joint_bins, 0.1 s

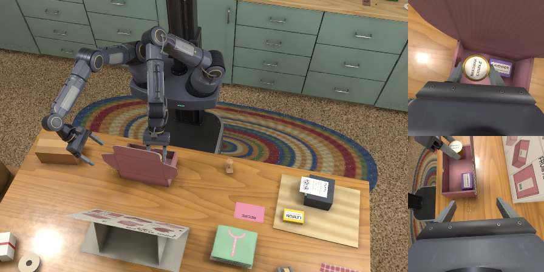R joints 1 52 -17 47 32 87 75, 631 -188 188, 0 63 -78, 100 0 0, 96. L joints -69 68 -70 99 56 30 169, 561 51 115, 53 7 -85, 13 -99 0, 56. Torso joints 440. Base. Camera 1435 476 1627, -56 -13 -82, -22 98 -1

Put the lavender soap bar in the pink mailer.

128 128 128 128 128 128 128 222 129 131 128 128 133 128 125 123 128 128 128 128
